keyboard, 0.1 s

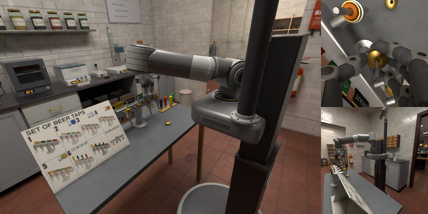R -111 382 986, 1 100 0, 34 0 -94, 33, tips 0 -24 175, 30 8 172, 0 32 179, -30 9 173. Base. Camera 1392, -3 42 91, 100 6 0

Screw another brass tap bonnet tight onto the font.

> d1 e2 x15 index 0 1 1
